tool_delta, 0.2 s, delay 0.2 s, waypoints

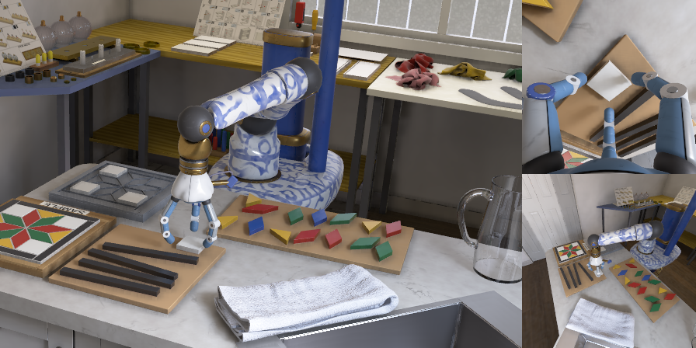R -97 745 1531, 0 100 0, -9 0 -100, 73, tips 0 -44 146, 39 22 147, -38 22 146. Base. Camera 789, 3 36 93, 100 -7 0

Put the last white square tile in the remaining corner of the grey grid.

R500500512500500500501t500500500i500500500m500500500 B500500500
